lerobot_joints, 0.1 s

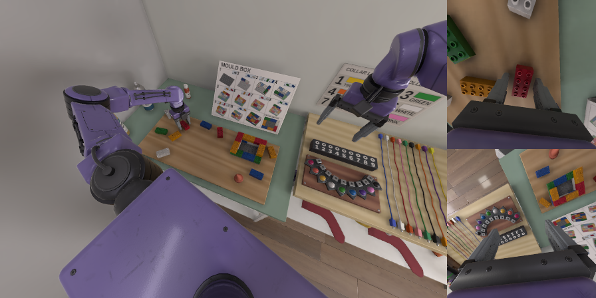R joints 135 10 49 77 113 93 -163, 538 -56 355, 0 0 -100, 0 100 0, 94. L joints 98 84 51 84 -66 -70 -83, 411 573 31, 0 0 -100, 99 -16 0, 52. Torso joints 762. Base. Head 38 59. Camera 103 42 704, 40 31 -86, 61 -79 0
{"right_j1.pos": 135.2, "right_j2.pos": 10.1, "right_j3.pos": 48.8, "right_j4.pos": 77.4, "right_j5.pos": 113.4, "right_j6.pos": 93.0, "right_j7.pos": -163.3, "right_grip.pos": 100, "left_j1.pos": 97.9, "left_j2.pos": 84.4, "left_j3.pos": 51.1, "left_j4.pos": 83.6, "left_j5.pos": -65.8, "left_j6.pos": -69.7, "left_j7.pos": -82.8, "left_grip.pos": 55, "t1.pos": 762.0, "forward.pos": 0.0, "left.pos": 0.0, "turn_left.pos": 0.0, "pan.pos": 37.9, "tilt.pos": 59.2}

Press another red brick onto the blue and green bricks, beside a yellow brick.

{"right_j1.pos": 135.2, "right_j2.pos": 10.1, "right_j3.pos": 48.8, "right_j4.pos": 77.4, "right_j5.pos": 113.4, "right_j6.pos": 93.1, "right_j7.pos": -163.3, "right_grip.pos": 100, "left_j1.pos": 97.9, "left_j2.pos": 84.4, "left_j3.pos": 51.1, "left_j4.pos": 83.5, "left_j5.pos": -65.8, "left_j6.pos": -69.6, "left_j7.pos": -82.9, "left_grip.pos": 12, "t1.pos": 762.0, "forward.pos": 0.1, "left.pos": 0.0, "turn_left.pos": 0.0, "pan.pos": 37.9, "tilt.pos": 59.2}
